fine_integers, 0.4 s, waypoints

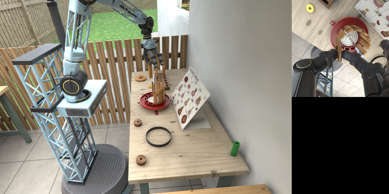R 488 362 326, 7 -4 -100, 73 -68 8, 3, tips 0 -16 175, 30 94 176, 0 10 178, -30 96 176. Base. Camera 641 -891 829, -14 83 -54, 99 12 -6
48816,36179,32592,28201,12201,683,301,0,-1604,17546,3034,9411,17599,0,1028,17760,-3034,9551,17622,0,0,0

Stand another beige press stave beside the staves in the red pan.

47674,32941,31943,28770,10572,436,0,0,-319,16994,3034,9423,17589,0,-1067,16748,-3034,9518,17643,1,-1,-2
